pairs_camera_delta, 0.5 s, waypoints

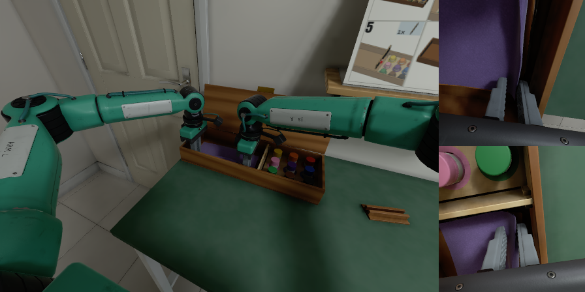R 96 66 617, 0 81 59, -42 54 -73, 15. L -89 19 688, 0 81 59, -42 54 -73, 15. Base. Head 22 36. Camera 462, 0 -81 -59

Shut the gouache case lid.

R: position x=+0 y=-18 z=-14 rotation rx=+0.0 ry=+0.0 rz=+0.0 | L: position x=+0 y=-19 z=-13 | base forward=+0 left=+0 turn_left=+0.0
